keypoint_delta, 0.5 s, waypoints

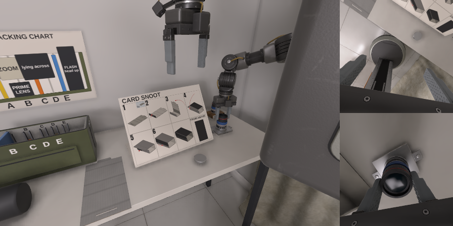R 283 405 783, 0 100 0, 99 0 14, 53. L 45 67 423, 0 100 0, 72 0 70, 110. Base. Camera 492, -1 43 90, 100 3 0

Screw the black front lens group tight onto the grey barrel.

R500499499485501498514501502 L500500500 B500500500
